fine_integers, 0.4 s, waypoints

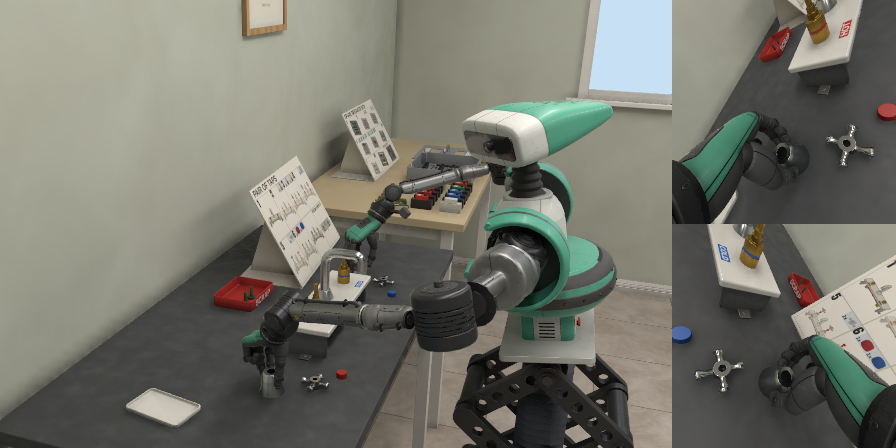R 506 -318 35, 0 0 -100, 71 71 0, 39, tips 15 19 124, 24 72 125, 6 74 125, -10 40 66, -21 39 59. L 507 322 36, 0 0 -100, -71 70 0, 38, tips 15 -19 125, 24 -72 125, 6 -73 126, -10 -40 66, -22 -39 60. Base. Camera -2 1510 812, 29 -90 -33, -95 -31 2
50592,-31818,3527,-12014,-29002,44,3913,1511,1912,12384,2371,7213,12526,592,7436,12472,-953,4039,6584,-2104,3881,5946,50719,32192,3562,12128,-28959,-16,3828,1544,-1888,12454,2385,-7175,12547,622,-7257,12560,-979,-4049,6601,-2152,-3872,5962,0,0,0

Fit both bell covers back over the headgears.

50618,-31883,3545,-12103,-28964,43,3580,1502,2144,12400,2381,6960,12539,594,7280,12472,-960,4036,6540,-2079,3884,5953,50674,32209,3604,12045,-29005,-24,2094,1626,-3162,12272,2304,-6592,12472,622,-6556,12387,-979,-4049,6402,-2152,-3972,5762,0,-2,0
